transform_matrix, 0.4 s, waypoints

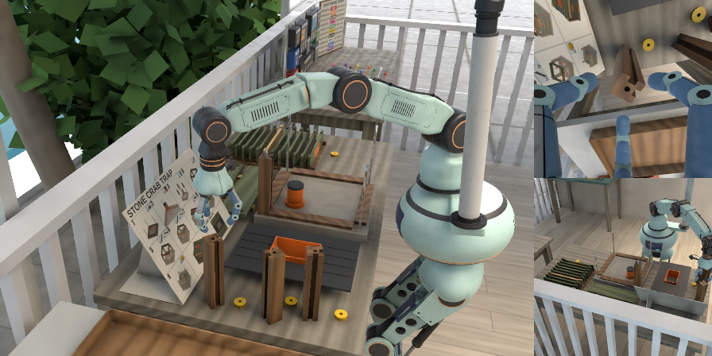R 526 422 258, 0 0 -100, -74 68 -1, 63, tips 0 -39 146, 34 20 146, -34 20 146. Base. Camera 125 1426 951, 23 -85 -47, -96 -27 3
matrix: -0.677 -0.736 0.004 0.526 -0.736 0.677 -0.004 0.422 0.000 -0.006 -1.000 0.258; gripper: 0.063; thumb: 0.000 -0.039 0.146; index: 0.034 0.020 0.146; middle: -0.034 0.020 0.146
base: 0.000 0.000 0.000

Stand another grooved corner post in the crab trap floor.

matrix: -0.679 -0.734 0.008 0.525 -0.734 0.679 0.001 0.438 -0.006 -0.005 -1.000 0.235; thumb: 0.000 -0.040 0.146
